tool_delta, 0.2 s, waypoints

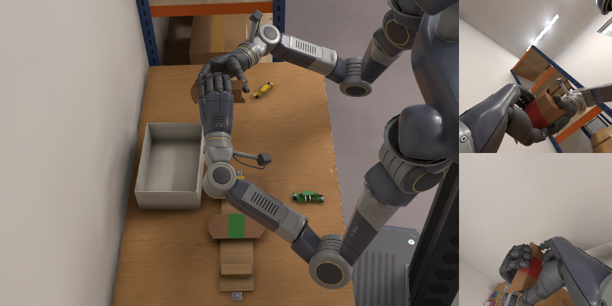R -71 946 1004, 0 -2 -100, -100 -6 0, 72, tips 15 -13 123, 15 106 124, 7 43 74, -10 40 65, -22 39 58. L -70 947 999, -10 29 95, -9 95 -30, 47, tips 16 -12 124, 22 -75 125, 4 -73 124, -13 -77 122, -28 -77 109. Base. Camera 1993, -4 76 65, 100 5 0

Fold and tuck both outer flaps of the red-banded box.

R500500500t500500500i500500500m500500500r500500501l501500502 L500500500500500500485t499481497i500510499m500503499r500502500l501503500 B500500500
